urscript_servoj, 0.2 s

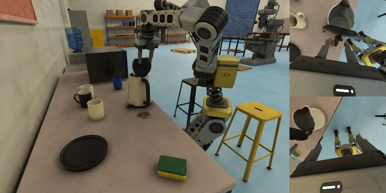R joints 150 1 -108 68 -29 101 -117, 339 40 369, 0 0 -100, 0 -100 0, 110. L joints 5 133 19 110 -37 80 -16, 350 278 295, 19 -18 -97, -68 -73 0, 50. Torso joints 399. Camera 50 1036 459, 34 -84 -42, -93 -37 -2
servoj([2.6158, 0.0106, -1.8845, 1.1883, -0.5102, 1.7580, -2.0352]) # right
rq_move(0) # right
servoj([0.0882, 2.3279, 0.3310, 1.9174, -0.6449, 1.3902, -0.2807]) # left
rq_move(139) # left
set_torso([0.399])

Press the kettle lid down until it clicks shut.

servoj([0.0540, 2.3429, 0.3514, 1.9126, -0.6406, 1.3495, -0.2731]) # left
